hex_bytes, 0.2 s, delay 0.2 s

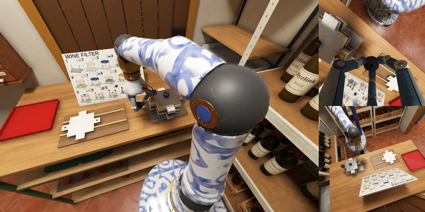R -95 421 390, 1 100 0, -90 1 -43, 27, tips 0 -22 145, 19 9 145, -18 11 146. Base. Camera 592, 0 74 67, 100 0 0

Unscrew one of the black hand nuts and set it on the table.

83D8249837EB807C97EA3800800800800800800800800800800800800
